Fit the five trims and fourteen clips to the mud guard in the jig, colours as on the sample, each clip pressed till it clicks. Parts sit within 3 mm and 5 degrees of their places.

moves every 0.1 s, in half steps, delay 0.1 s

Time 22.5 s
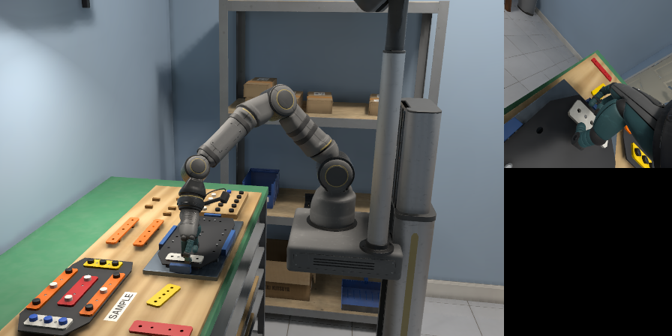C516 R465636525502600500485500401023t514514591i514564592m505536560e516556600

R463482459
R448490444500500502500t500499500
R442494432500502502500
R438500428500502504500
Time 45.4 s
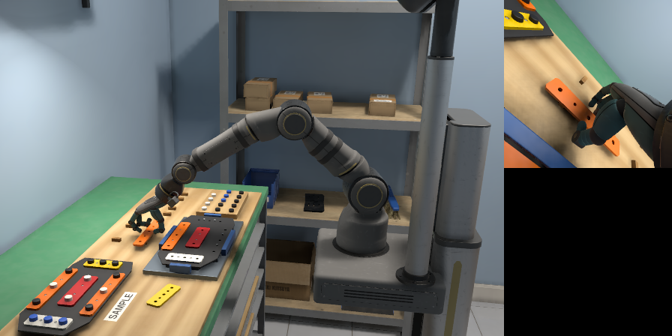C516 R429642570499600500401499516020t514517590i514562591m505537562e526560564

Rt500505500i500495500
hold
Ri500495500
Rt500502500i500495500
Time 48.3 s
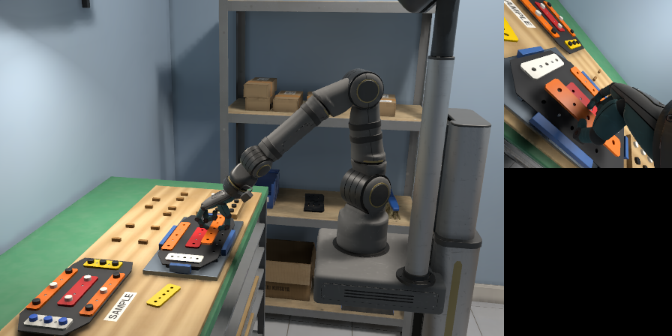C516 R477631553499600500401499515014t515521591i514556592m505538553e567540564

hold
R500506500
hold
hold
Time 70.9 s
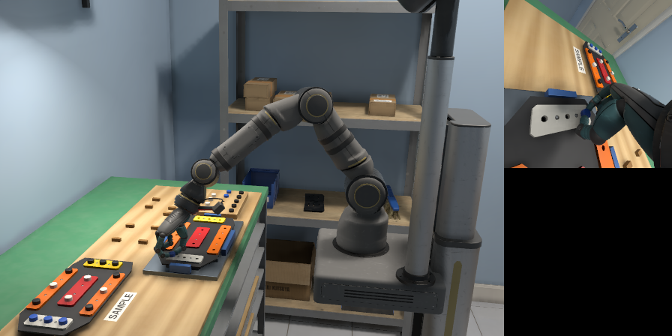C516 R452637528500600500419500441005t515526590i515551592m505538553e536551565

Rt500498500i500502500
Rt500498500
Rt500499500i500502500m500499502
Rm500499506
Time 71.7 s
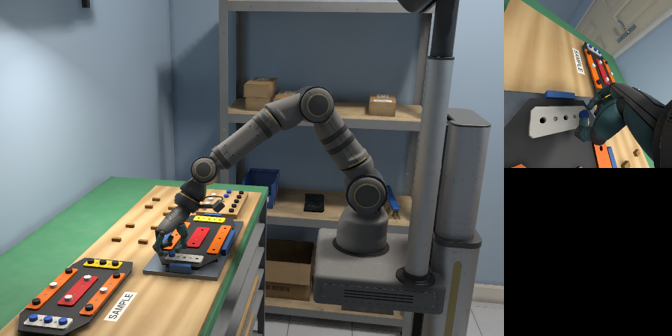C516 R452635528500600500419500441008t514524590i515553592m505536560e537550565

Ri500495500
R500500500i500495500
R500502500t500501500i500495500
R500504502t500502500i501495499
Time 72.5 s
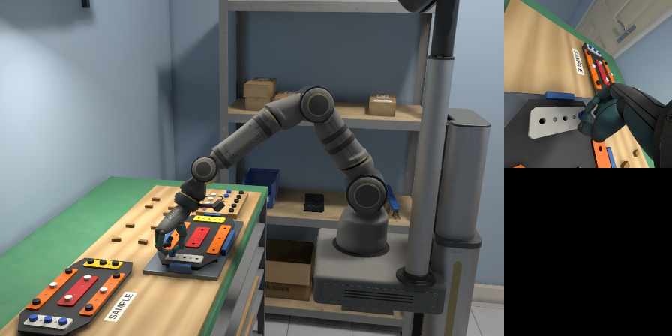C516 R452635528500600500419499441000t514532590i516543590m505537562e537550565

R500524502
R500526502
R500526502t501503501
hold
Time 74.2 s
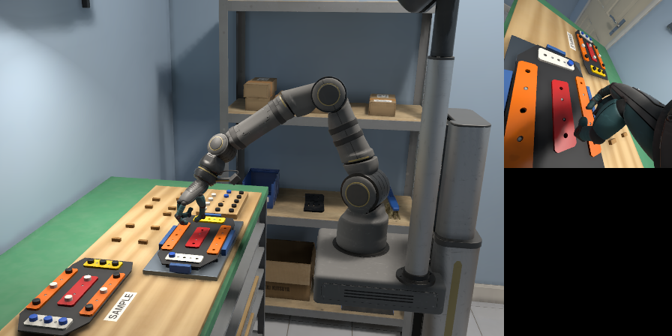C516 R461630565500600499419499441010t515524591i515555592m505537562e548546576

R528498625
R528500625
R528502625
R528504625
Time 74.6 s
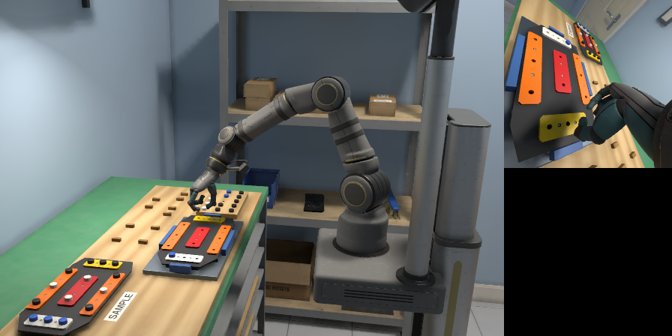C516 R466630588500600499419499441010t515524591i515555592m505537562e550546581

R528506625
R528506625
R528508625502500500500
R528510625
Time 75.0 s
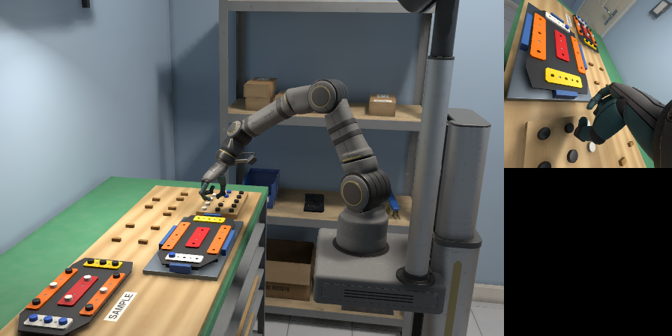C516 R471631611500600499419500441010t515524591i515555592m505537562e549549589

R526512623
R526514617
R521516597
R516518574
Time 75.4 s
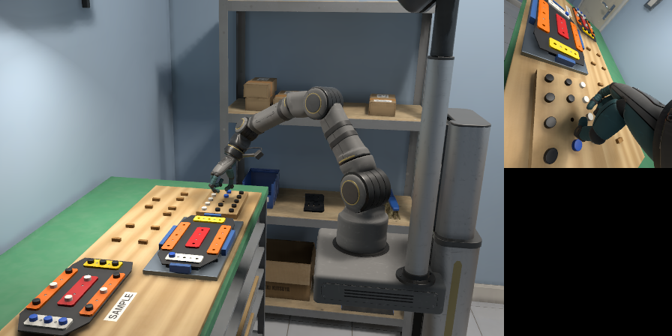C516 R476633633500600500419500441010t515524591i515555592m505537562e548556599

R509518542
R505516518
R500510504
hold
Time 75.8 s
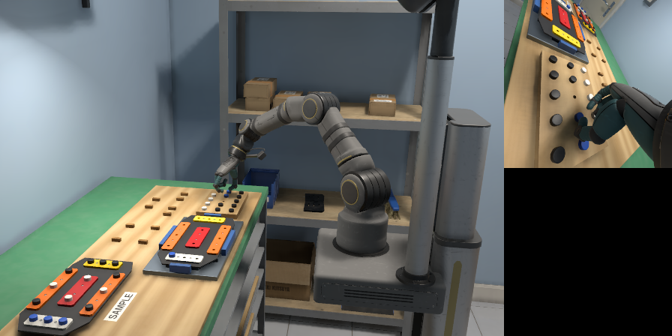C516 R478636640500600500419500441010t515524591i515555592m505537562e547560604

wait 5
R500500498
hold
hold
hold
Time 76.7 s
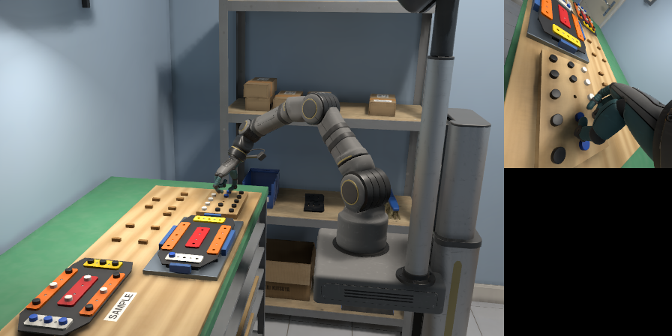C516 R478637640500600500419500441010t515524591i515555592m505537562e547560604

R500514500
R500526500
R500526500
R500516498t500502500i500497500
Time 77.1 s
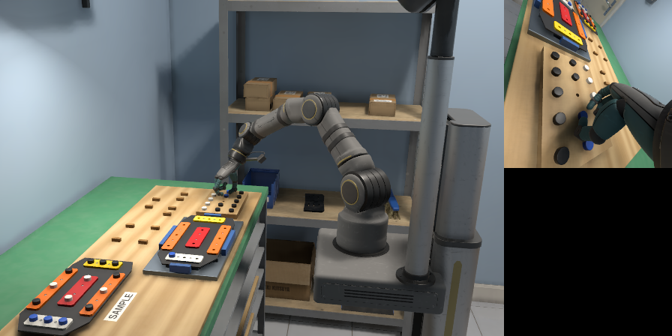C516 R478639640500600500419500441010t515524591i515555592m505537562e546561605

Rt500504500i500495500
R500504500i501495500
Rt500503500i501495500
Rt500498500i500499500
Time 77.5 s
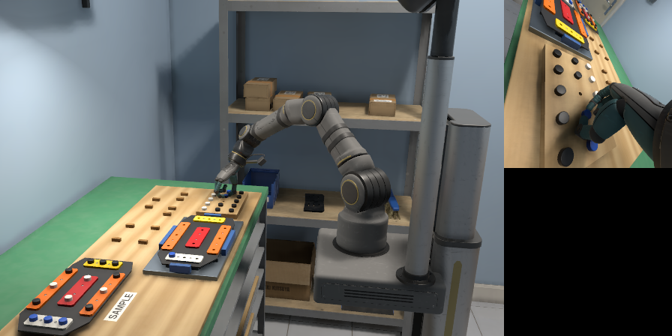C516 R478641640500600500419500441005t515526591i515551592m505537562e546562605

Rt500501498i500497498m500500499
Rt500505497i501494497m500500497
Rt500507497i501493497
R500494500m500500497
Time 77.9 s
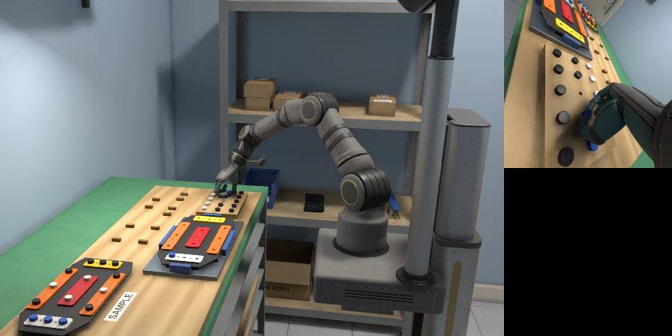C516 R478641640500600500419500441005t515526590i515550591m505537560e546562605

R500468500t501507497i501493497m500500497
R498440494t501508497
R495440458i501492497m500500497
R491458418
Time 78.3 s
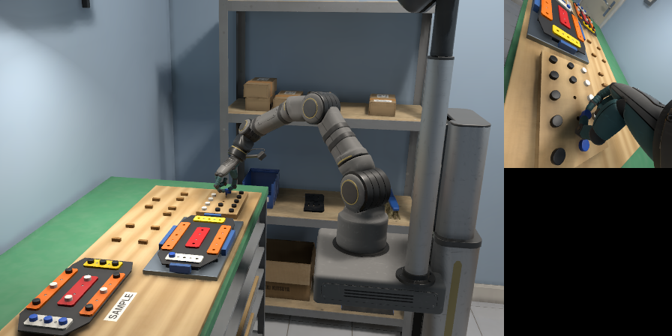C516 R478634639500600500419500441005t515526590i515550591m505537557e547560604

R490478388
R490486380m500500498
R490490380
R488492380
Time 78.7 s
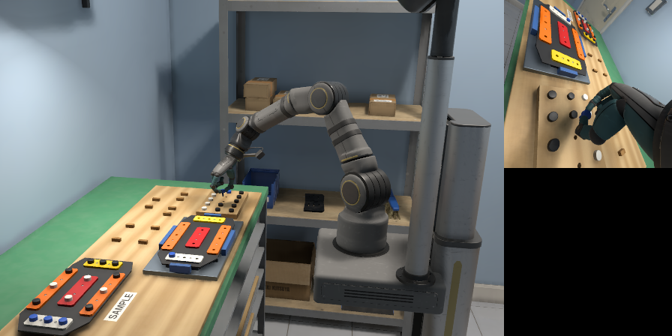C516 R476630620500600500419500441005t515526591i515550592m505537554e550551594

R490494380m500501499
R490496380
R490496382
R488496382
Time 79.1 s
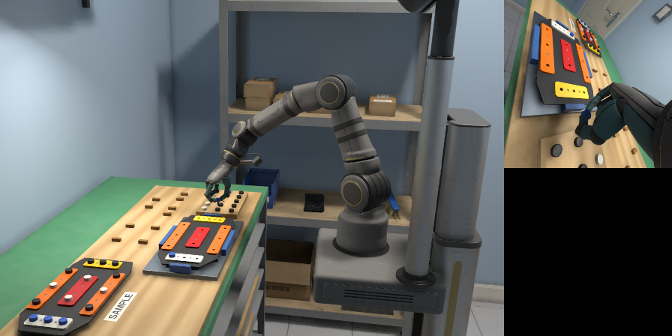C516 R474629598500600501419500441005t515526591i515550592m505538553e554545583

R488496380
R490498380
R490498380
R490500382
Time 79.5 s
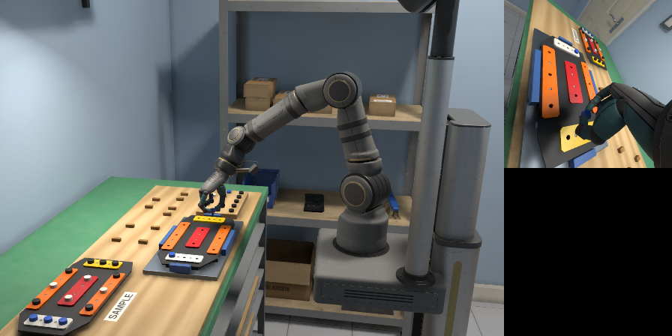C516 R472629576500600501419500441005t515526591i515550592m505538553e556543575

R488500382
R488500382
R490502380
R490502382
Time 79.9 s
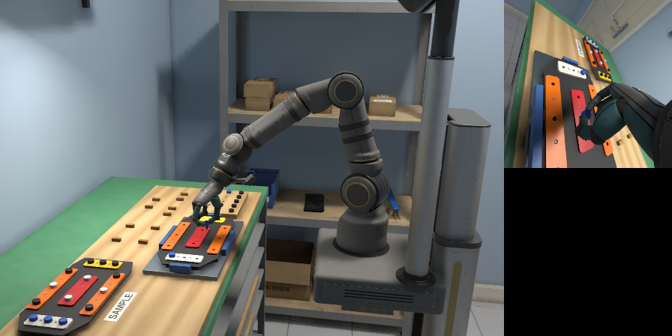C516 R470629554500600501419500441005t515526591i515550592m505538553e557542570

R490504384
R488504390
R491506404
R492506426
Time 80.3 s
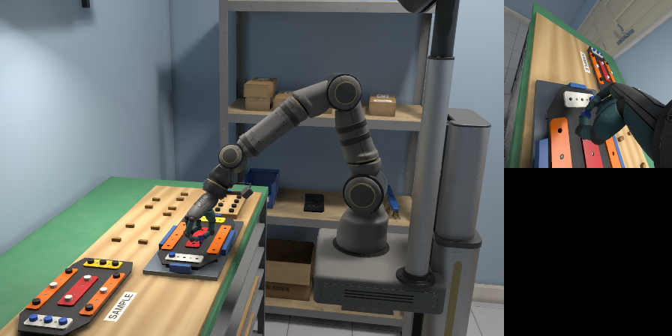C516 R468630533500600501419500441005t515526591i515550592m505538553e554543567

R497510456
R497512482
hold
hold
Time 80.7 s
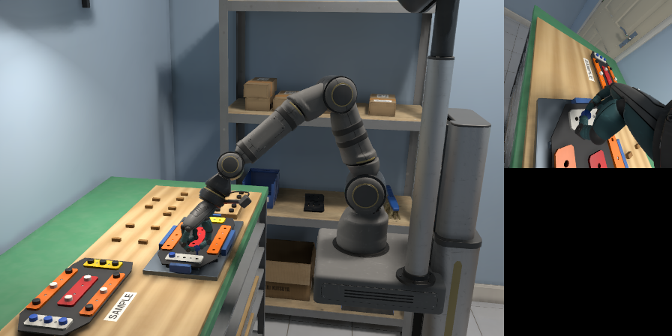C516 R467632525500600500419500441005t515526591i515550592m505538553e550544565

R500500502
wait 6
R500502502
R500504502500500502500
R500508500
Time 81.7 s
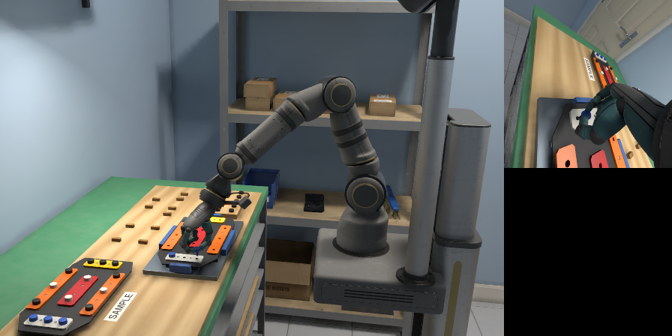C516 R467632525500600500419500441005t515526591i515550592m505538553e550544565

R500510500
R500512500
R498514502i502492495
R498514502
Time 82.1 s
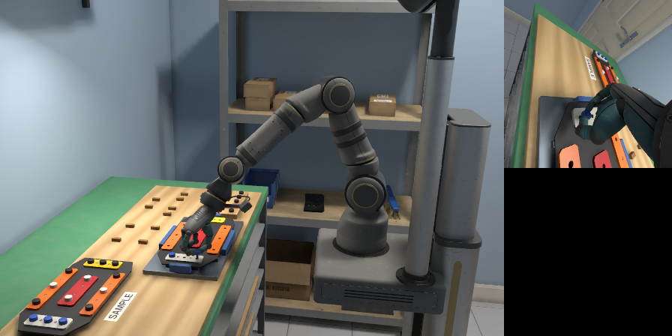C516 R467634525499600500419499441005t515526591i515550592m505538553e549544565

R500512502
R500508502
R500504502
hold
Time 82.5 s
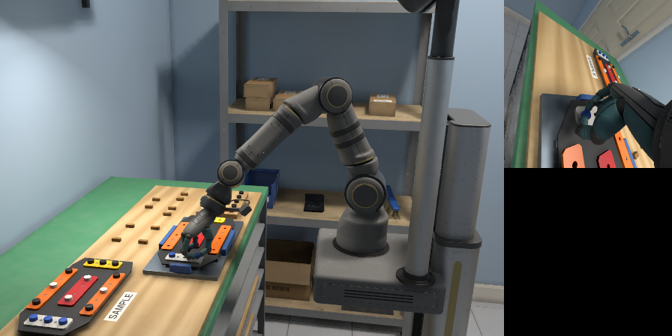C516 R467636525499600500419499441005t515526591i516550592m505538553e548545566

hold
Rt501507497i501493496
Rt500503499i500497499
Rt500499500i500501500
hold
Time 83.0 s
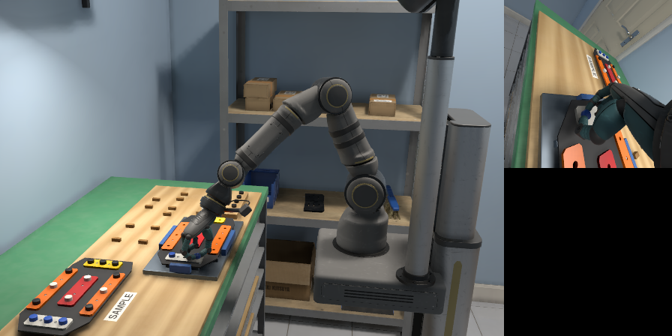C516 R467636525499600500419499441005t515526591i516550592m505538553e547545566

Rt500498500i500502500
Rt500497500i500502500
Rt500497500i500503500
Rt500499500i500504500m500499503
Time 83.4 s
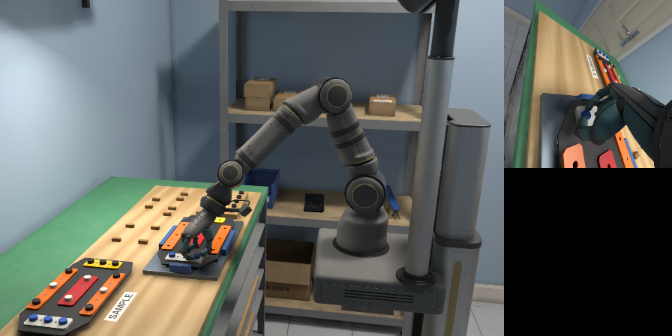C516 R467636525499600500419499441008t515524591i516552592m505538553e547545566

Rt500501500i499503500m500499506
R500492502m500499506
R498484502t500502500i499498500m500500506
R498482504t500505500i500494500
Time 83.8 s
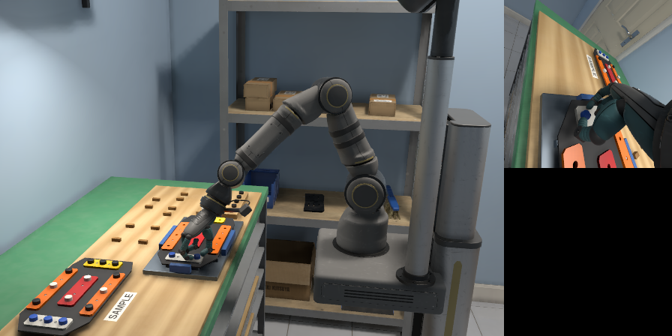C516 R467636525499600500419499441010t515523591i515555592m505537558e548545566

hold
R500496502i501494500
R500500500t500502500i501494500
R500502500i501494500
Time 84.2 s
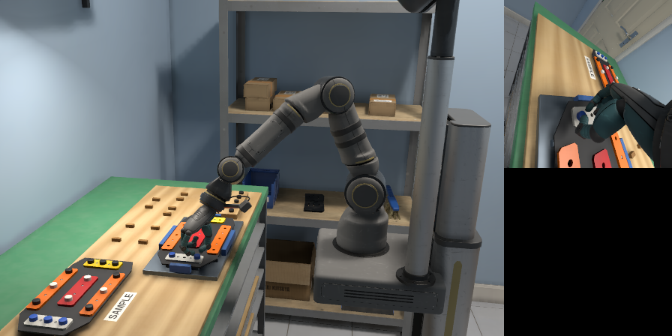C516 R467634525499600500419499441003t515527591i515549592m506537562e549544565

R500504502t500502500i501495499
R500508502t499504500
R500512502i500498499
R500514500t500505500
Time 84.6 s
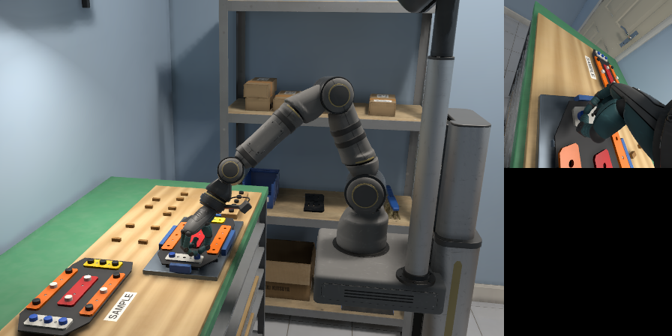C516 R467635525499600500419499441000t515530591i516543592m505537562e548544566

R500518502t500504500
R500522502500500500500
R500526502t501503501
R500526502
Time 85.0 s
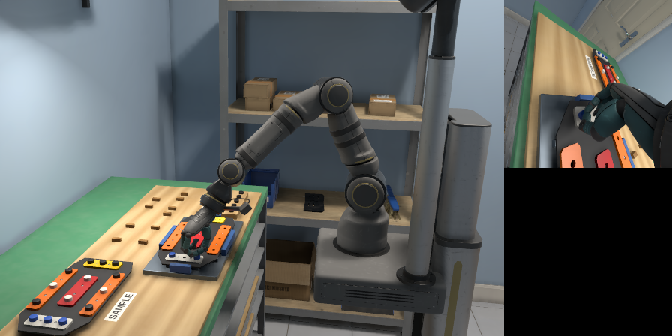C516 R467635525498600500419498441000t514534589i516543590m506537562e548545566

hold
hold
R500504502t501493501i499509502
R500486504t501487503i498515502
R501478520t501484503i497517502
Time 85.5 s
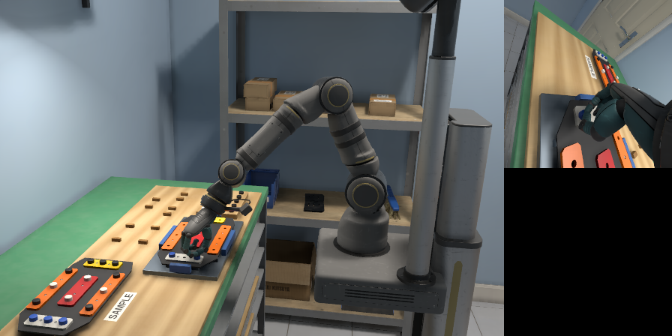C516 R467636525498600500419498441000t514534589i516544590m506537562e548545566

R503476544t500490501
R506482578t500499499i500501500
R509486602i501496500
R510488618t500503499
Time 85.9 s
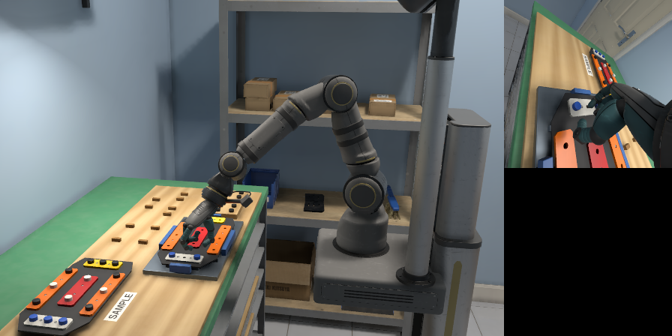C516 R468632532499600500419499441015t515521591i514559592m506537562e552543568

R512490624i500498500
R510492626
R512496628
R512498628500500498500
